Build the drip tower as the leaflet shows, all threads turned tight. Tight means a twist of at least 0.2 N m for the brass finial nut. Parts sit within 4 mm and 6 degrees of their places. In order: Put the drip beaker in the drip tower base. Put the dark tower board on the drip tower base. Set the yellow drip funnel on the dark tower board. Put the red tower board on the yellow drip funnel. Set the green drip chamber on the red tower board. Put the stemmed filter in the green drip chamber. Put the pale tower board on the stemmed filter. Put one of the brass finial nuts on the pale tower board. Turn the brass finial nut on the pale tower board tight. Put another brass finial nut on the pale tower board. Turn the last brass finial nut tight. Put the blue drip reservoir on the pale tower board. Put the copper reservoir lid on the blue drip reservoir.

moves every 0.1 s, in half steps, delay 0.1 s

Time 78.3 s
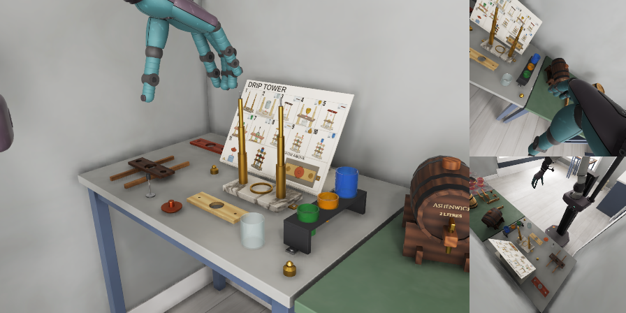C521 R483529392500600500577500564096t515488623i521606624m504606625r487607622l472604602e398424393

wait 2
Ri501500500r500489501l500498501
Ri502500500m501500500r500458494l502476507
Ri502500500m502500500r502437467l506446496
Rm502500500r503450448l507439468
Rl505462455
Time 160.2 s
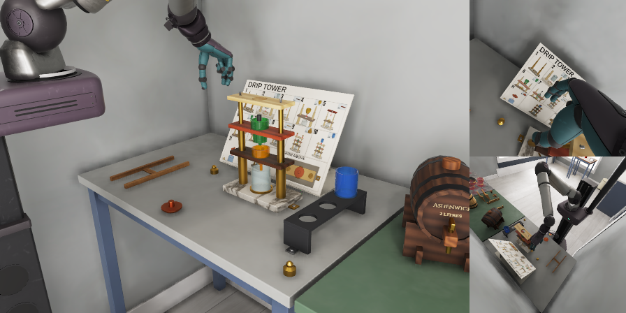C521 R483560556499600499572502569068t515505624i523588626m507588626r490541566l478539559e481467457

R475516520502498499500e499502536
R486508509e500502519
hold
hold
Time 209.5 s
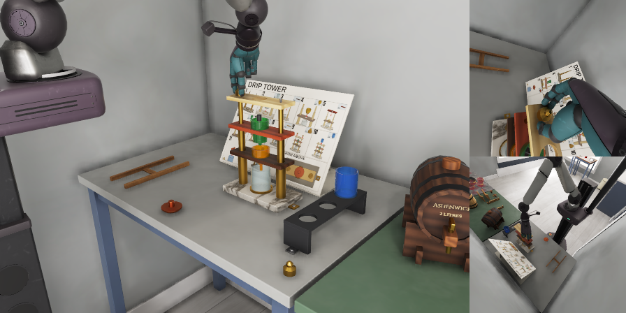C521 R502560530500600500481500598031t515524624i524570626m506570625r490540566l479539559e465446460

hold
hold
Rt500504500i500494500m500495500
R503498501
R502498499500502500500i500494500m500495500
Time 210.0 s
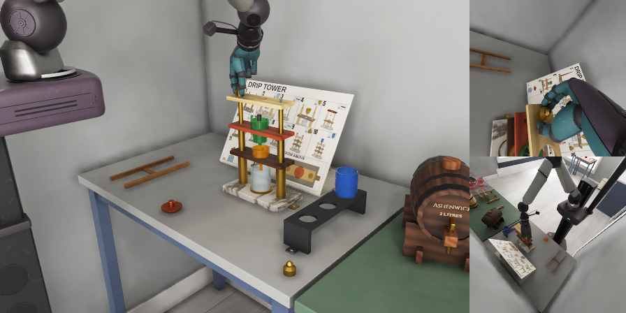C521 R502560530500600500480500598026t515526624i524567626m506567625r490540566l479539559e465446460

R500498500500506500500t500499500i500498500
R499500498500510500500t501512497i499493498m500495498r500500499l500501499
R499500498499518498500t502521493i498489496m499492496r500500497l500500497
R499498498500534500500t502516495i499492497m500494497l501500497
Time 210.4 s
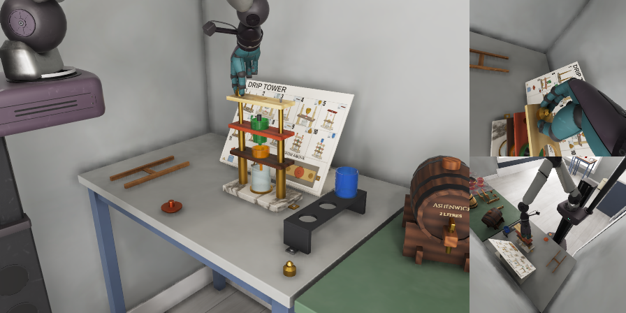C521 R502560531500600500483500599020t515528624i524563626m506563625r490540565l479539559e465446460

R500498500500556500500t502518494i499490496m500493497r500500497l501500497
R498498501502586499500t503522493i498488496m500492497r500500497l501501497
R498498501501612497500t503524492m499491496
R498498501499630498500t504528490i497487496m499490496r499500497l500500498
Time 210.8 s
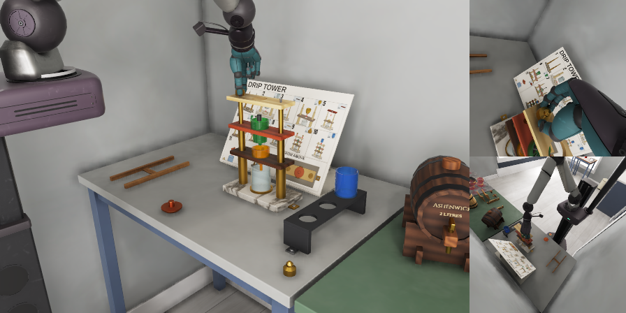C521 R502560531499600500520500598018t515528624i524562625m506562624r491540561l479540555e462443460

R498498501499636498500t504531487i498485494m499489495l500500498e446462567
R500496500500638500500t505534486i498484494m500488495r500501497
R500496500499638498500t505533486i498486494m500489495l500501498e459486589
R502496499499638498500t506531488i497487495m500490495r500501498
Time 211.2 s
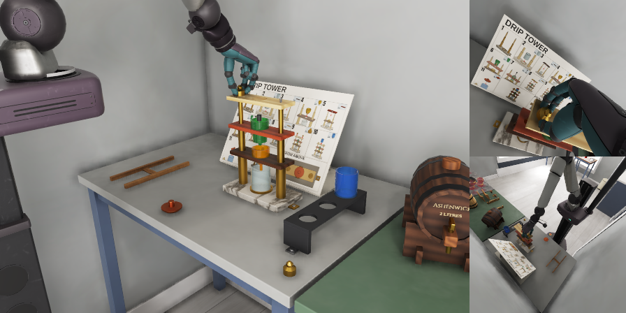C521 R502560531499600501584500554017t513528624i525561625m506561624r490541558l479540553e453436469

R500496500499638498500t506529489i497489496m499491496r499501499l500501499
R500496500500638500500t506527490i497490496m500492496r499501499l500501499
R500496500500638500500t506525491i498491497m500493497
R500498500498638501500t506524492r500502499
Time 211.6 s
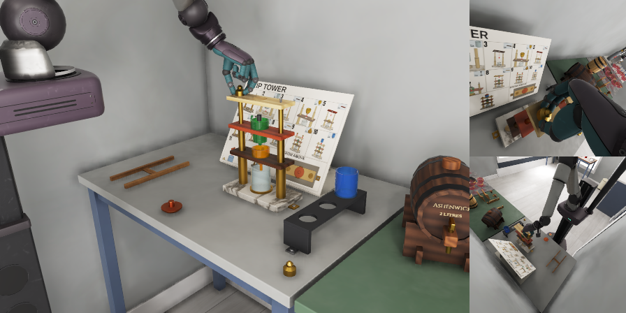C521 R502560530500600501597500475018t513528624i523561625m506562624r490542556l478541551e451438482

R500498500498638501500t506523492
R500496500498638501500
R500496500500638500500
R500496500500638500500t506524491i498489496
